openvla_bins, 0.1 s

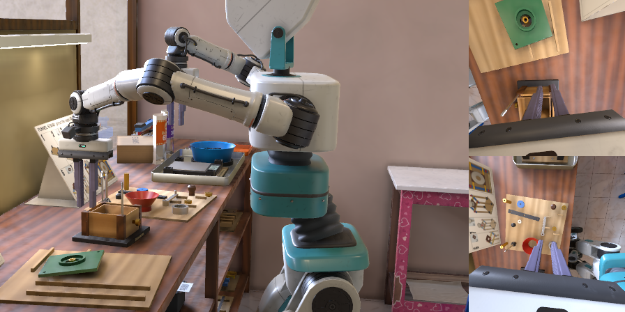R -182 -109 2102, -3 98 19, 97 8 -25, 22. L -381 119 1739, -3 98 19, -99 -5 13, 22. Base. Camera 573, 3 -98 -19

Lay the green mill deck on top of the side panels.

128 128 128 128 128 128 44 128 122 126 128 132 129 123 128 128 128
